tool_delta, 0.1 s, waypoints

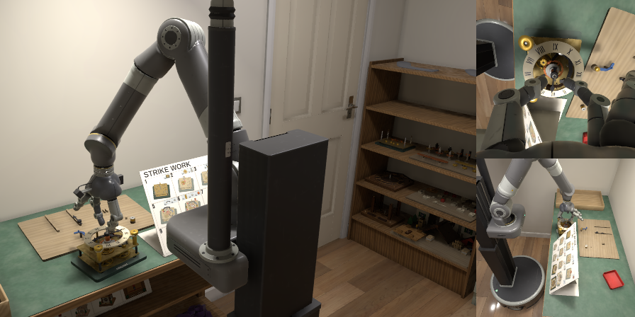R -405 699 1268, -5 100 5, -75 -7 66, 30, tips 0 -28 176, 30 125 157, 0 25 178, -30 124 157. Base. Camera 842, 1 35 94, 100 -3 0

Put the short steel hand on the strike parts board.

R500498529500499507501t500500500i500499501m500501500r500499500 B500500501
